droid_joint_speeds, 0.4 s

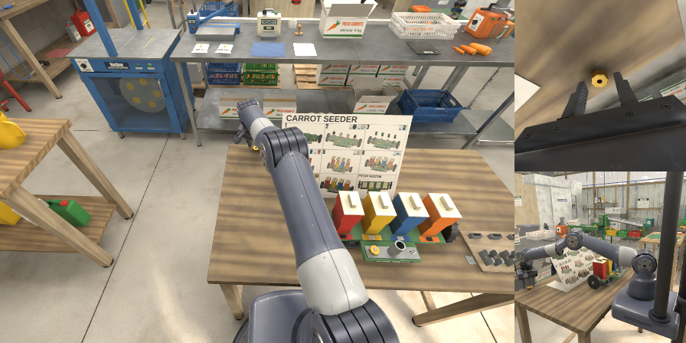R joints -18 79 24 -10 67 45, 748 188 28, 22 -10 -97, 40 92 -1, 44. Torso joints 534. Base. Camera 19 157 716, 65 2 -76, 4 -100 0

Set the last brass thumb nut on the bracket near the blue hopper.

[0.00, 0.04, -0.01, -0.01, -0.03, 0.04, 0.60, 0.000, 0.000, 0.000, 0.000]
